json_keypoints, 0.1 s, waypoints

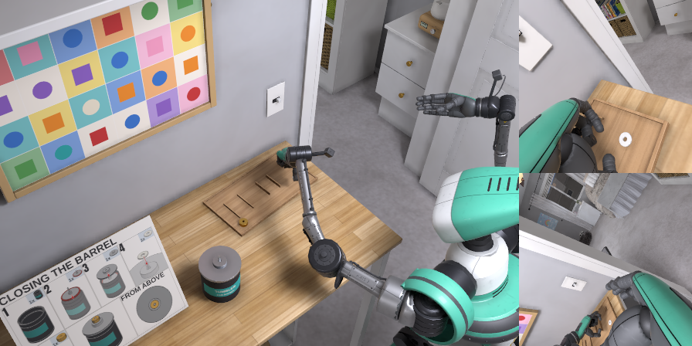R 449 -292 315, 51 86 -1, 79 -47 -39, 96, tips 15 -12 123, 21 106 124, 4 106 125, -13 107 122, -28 104 102. L 716 23 50, 3 -1 -100, -81 59 -3, 19, tips 16 -23 106, 17 -71 107, 6 -44 74, -10 -40 66, -21 -39 59. Base. Camera -101 1040 1394, 48 -50 -72, -71 -70 1
{"right": {"points": [388.5, -395.2, 316.7, 403.2, -264.4, 337.6, 495.0, -318.9, 292.3], "thumb": [14.9, -12.0, 123.1], "index": [21.1, 105.6, 124.2], "middle": [3.9, 106.3, 125.3], "ring": [-12.6, 106.7, 121.6], "little": [-28.1, 104.4, 102.2]}, "left": {"points": [713.3, 24.1, 170.3, 700.7, 34.6, 49.8, 732.2, 11.4, 50.8], "thumb": [16.5, -23.2, 106.4], "index": [16.8, -71.0, 107.4], "middle": [5.7, -43.7, 74.4], "ring": [-9.9, -40.4, 65.7], "little": [-21.0, -39.1, 59.4]}, "base": [0.0, 0.0, 0.000]}

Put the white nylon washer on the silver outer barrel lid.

{"right": {"points": [388.1, -394.8, 317.2, 402.6, -263.9, 338.1, 494.5, -318.3, 292.8]}, "left": {"points": [714.2, 11.0, 153.9, 704.1, 21.5, 33.1, 736.4, -1.9, 35.0], "thumb": [16.5, -22.5, 105.7], "index": [16.7, -71.0, 107.2], "middle": [5.6, -43.7, 74.5], "ring": [-10.0, -40.4, 65.8], "little": [-20.9, -38.9, 58.7]}, "base": [-0.3, -0.2, -0.001]}
